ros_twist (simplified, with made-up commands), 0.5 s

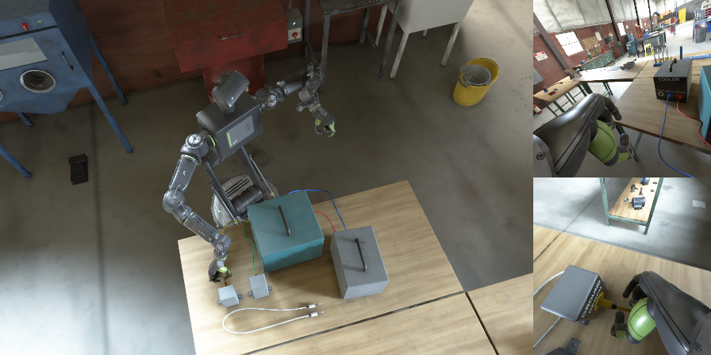R 571 -502 73, 56 6 -82, -40 -85 -34, 16, tips 17 26 106, 17 69 108, 6 44 75, -10 40 68, -22 39 60. L 401 299 337, 34 -24 -91, -91 -32 -26, 15, tips 17 -26 107, 17 -68 108, 6 -43 75, -10 -40 67, -21 -39 59. Base. Camera 1228 -629 2040, -42 28 -86, 64 77 -6

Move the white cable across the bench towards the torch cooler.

right_twist: {linear: {x: -0.112, y: -0.108, z: 0.113}, angular: {x: -0.03, y: 0.48, z: 0.11}}
right_gripper: {position: 0.016}
right_thumb: {thumb_x: 0.000, thumb_y: 0.000, thumb_z: 0.000}
right_index: {index_x: 0.000, index_y: 0.000, index_z: 0.000}
right_middle: {middle_x: 0.001, middle_y: -0.001, middle_z: -0.003}
right_ring: {ring_x: 0.000, ring_y: 0.002, ring_z: -0.002}
right_little: {little_x: 0.000, little_y: 0.000, little_z: 0.000}
left_twist: {linear: {x: -0.001, y: 0.000, z: 0.000}, angular: {x: 0.00, y: 0.00, z: 0.00}}
left_gripper: {position: 0.015}
left_thumb: {thumb_x: 0.000, thumb_y: 0.000, thumb_z: 0.000}
left_index: {index_x: 0.000, index_y: 0.000, index_z: 0.000}
left_middle: {middle_x: 0.000, middle_y: 0.000, middle_z: 0.000}
left_ring: {ring_x: 0.000, ring_y: 0.000, ring_z: 0.000}
left_little: {little_x: 0.000, little_y: 0.000, little_z: 0.000}
cmd_vel: {linear: {x: 0.000, y: 0.000}, angular: {z: 0.000}}
